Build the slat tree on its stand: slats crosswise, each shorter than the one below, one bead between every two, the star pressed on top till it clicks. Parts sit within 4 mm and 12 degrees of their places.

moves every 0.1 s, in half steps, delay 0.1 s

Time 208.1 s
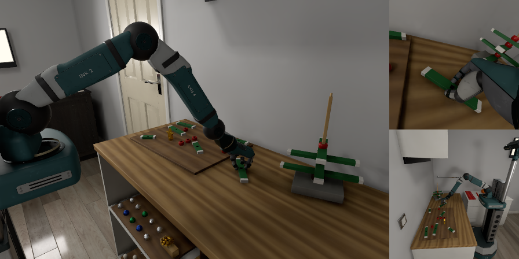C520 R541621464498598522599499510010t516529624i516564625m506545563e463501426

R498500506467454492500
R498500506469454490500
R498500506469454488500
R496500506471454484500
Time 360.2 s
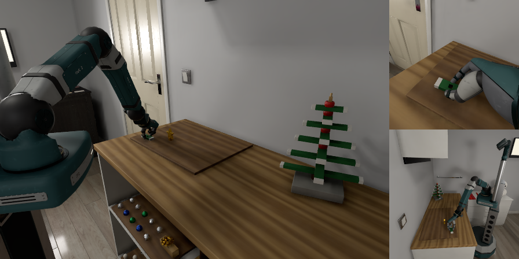C520 R436618549466584542577500563010t515528624i516564625m506544563e421501460

R502506492540530528500
R502506492539526524500
R502506494531518518500
R500502496523512513500
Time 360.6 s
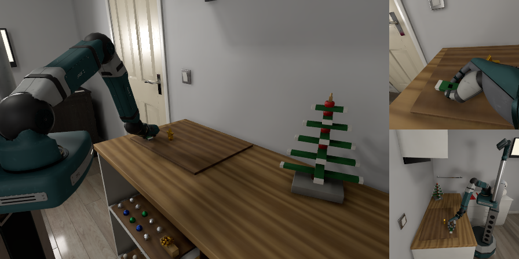C520 R436618549463563568588500548011t516528624i516564625m506545562e422507462

R500486498514506507500
R502470498
R517460487500502498500
R537454474498506498500
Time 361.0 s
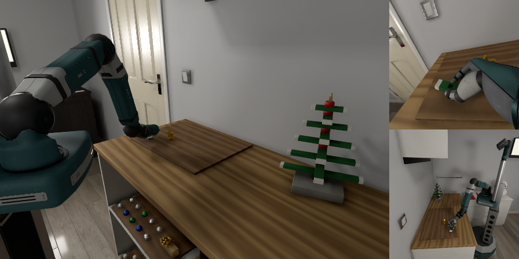C520 R438613548464558573589500545011t516528624i516564625m506545562e422504461

R558450457498510498500
R573446444496514498500
R584446435496518498500
R590446431496518498500
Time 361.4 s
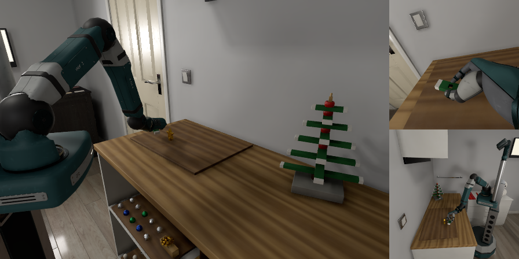C520 R452601537472560575593500536011t516528624i516564625m506545562e428492452

R594446430496520498500
R594444430496520498500
R594446430496520498500
R594446430494520498500
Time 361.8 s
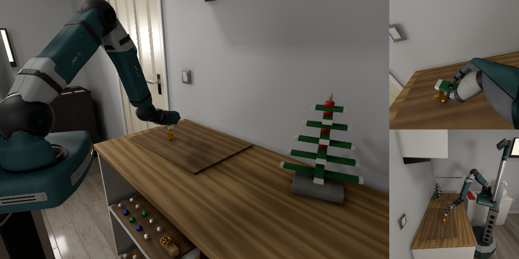C520 R472590522483562576598499522011t516528624i516564625m506545562e433481440

R596446428494520500500
R596446428496520500500
R598448428496520498500
R598448428494520498500
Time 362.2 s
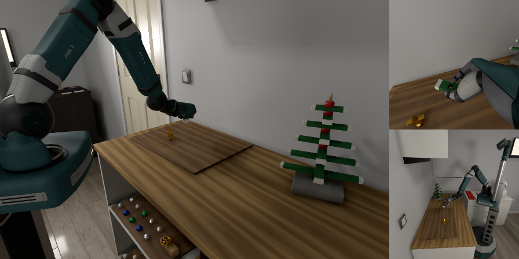C520 R493579508495565576600500507011t516528624i516564625m506545562e436473427

R598448428494520500500
R598446426496520500500
R598448426496520500500
R598448426496520500500
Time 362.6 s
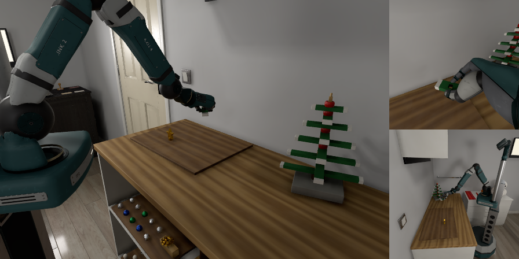C520 R513568493506568574600500492011t516528624i516564625m506545562e437468417

R598450426496520500500
R598450426496518500500
R598452426494518500500
R598452426494518500500
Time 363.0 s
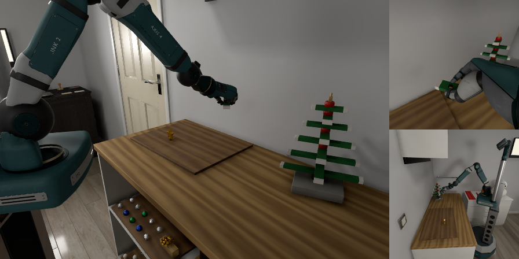C520 R534557479515570570598500479011t516528624i516564625m506545562e439467410

R598452424496516500500
R598454424496516500500
R600456424496516500500
R600456424496516500500
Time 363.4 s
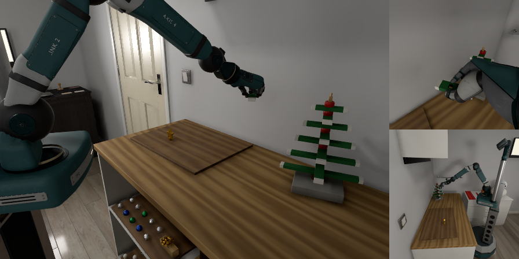C520 R555547464523572565595500467011t516528624i516564625m506545562e444469406

R600458422496514500500
R600460422496514500500
R600464422496514502500
R602466424496514502500
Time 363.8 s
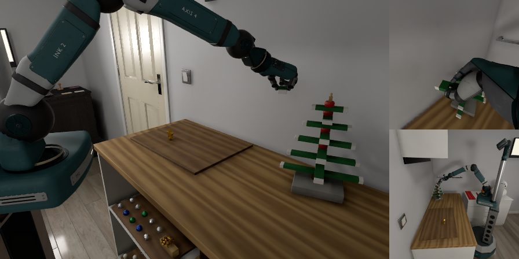C520 R576539448528575560591500458011t516528624i516564625m506545562e454475402

R600472424496512500500
R594480426496512500500
R575490440498508500500
R552498459498506500500
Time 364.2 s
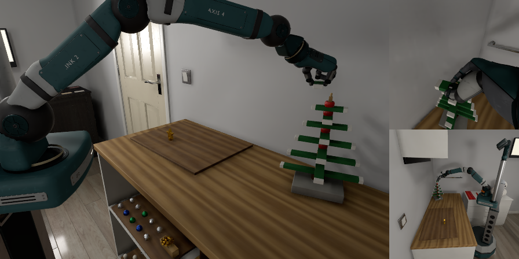C520 R596535434531577556587501451011t516528624i516564625m506545562e466487399

R527500478
hold
R502498496
hold
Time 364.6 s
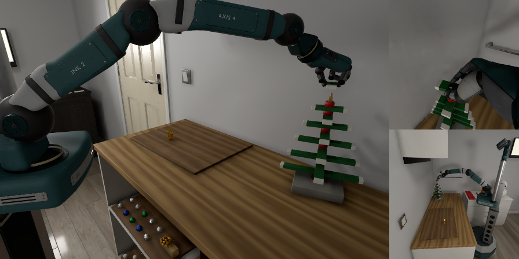C520 R599535431532577555586500450011t516528624i516564625m506545562e469490399

R500502498
R502514500502502502500
R502524500502502504500
R502528500t502516496
